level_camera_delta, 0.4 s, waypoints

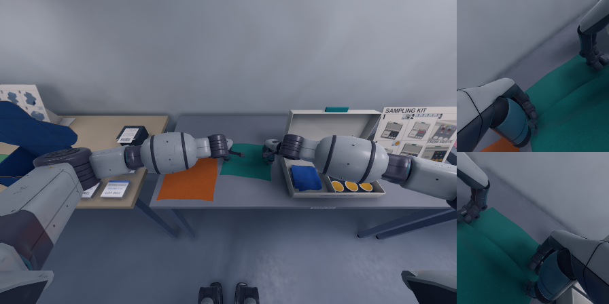R 209 651 497, 0 100 0, -8 0 100, 23, tips 21 36 153, 30 79 155, 5 78 155. L -8 654 504, 0 100 0, -12 0 -99, 0, tips 24 -54 148, 30 -72 152, 7 -72 151. Base. Head 0 50. Camera 672, 0 77 64, 100 0 0

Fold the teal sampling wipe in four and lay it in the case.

R501504500500500499488t500505500i500492500m500492500 L500504500500500501500t501485495i499514496m500506499 B500500500 E500500
